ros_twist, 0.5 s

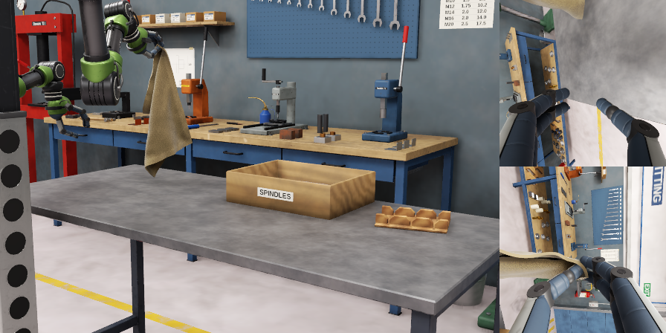R 580 9 494, 98 15 -14, 14 2 99, 0, tips 0 -7 145, 12 4 147, -12 5 148. L 434 276 192, 65 -18 -74, -72 17 -68, 39, tips 0 29 146, 12 -27 147, -12 -28 146. Base. Camera -1070 -1598 458, 80 58 -17, 59 -81 0

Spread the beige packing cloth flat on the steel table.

right_twist: {linear: {x: 0.029, y: 0.013, z: -0.022}, angular: {x: -0.05, y: 0.10, z: 0.26}}
right_gripper: {position: 0.000}
right_thumb: {thumb_x: 0.000, thumb_y: 0.000, thumb_z: 0.000}
right_index: {index_x: 0.000, index_y: 0.000, index_z: 0.000}
right_middle: {middle_x: 0.000, middle_y: 0.000, middle_z: 0.000}
left_twist: {linear: {x: 0.015, y: -0.060, z: 0.022}, angular: {x: -0.39, y: -0.07, z: 0.16}}
left_gripper: {position: 0.061}
left_thumb: {thumb_x: 0.000, thumb_y: 0.005, thumb_z: 0.000}
left_index: {index_x: 0.000, index_y: -0.005, index_z: 0.000}
left_middle: {middle_x: 0.000, middle_y: -0.005, middle_z: 0.000}
cmd_vel: {linear: {x: 0.000, y: 0.000}, angular: {z: 0.000}}
